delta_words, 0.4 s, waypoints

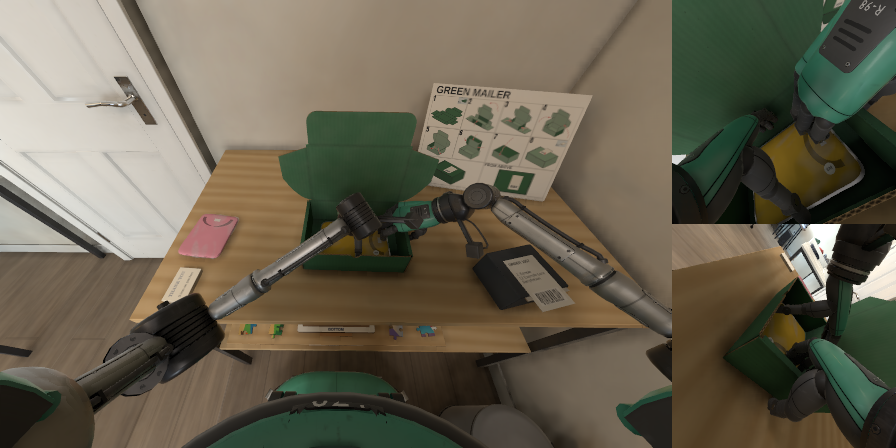R 163 485 352, -7 96 25, -100 -8 3, 54, tips 15 13 124, 21 82 125, 4 81 126, -12 82 121, -27 84 110. L 58 476 352, 0 100 1, -6 1 -100, 96, tips 15 26 115, 21 -123 112, 4 -119 117, -13 -121 113, -28 -116 93. Base. Head 1 45. Camera 518, 0 77 63, 100 0 0

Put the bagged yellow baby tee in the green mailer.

R right 2 up 10 near 1 tipright 1t500500500i500500501r500500500l500500500 L left 2 up 42 near 1 cw 1 close 2t501475510i500512506m500508502r500501500l500499499 B500500500 E499500
